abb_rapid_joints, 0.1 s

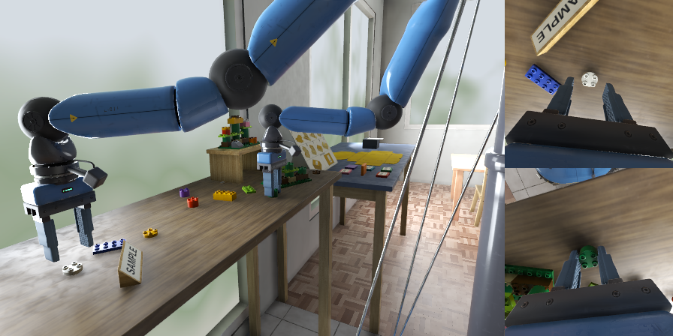R joints -36 17 80 0 -96 31, 451 56 929, 0 0 -100, -9 100 0, 31. L joints 44 39 48 0 -87 -35, 494 613 959, 0 0 -100, -16 99 0, 50. Torso joints 828. Base. Camera -88 787 1198, 63 -75 -21, -77 -64 -4
T_ROB_R: MoveAbsJ [-36.1,16.6,79.7,0.1,-95.9,30.8], vmax, fine, tool0;
T_ROB_R: g_MoveTo 31.1;
T_ROB_L: MoveAbsJ [43.9,39.3,47.9,0.1,-87.2,-34.9], vmax, fine, tool0;
T_ROB_L: g_MoveTo 50.3;
Set_torso [828.2];
Set_base [0.0,0.0,0.0];

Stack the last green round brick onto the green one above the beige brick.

T_ROB_R: MoveAbsJ [-36.1,16.6,79.7,0.1,-96.0,30.8], vmax, fine, tool0;
T_ROB_R: g_MoveTo 0.4;
Set_base [-0.1,0.0,0.0];
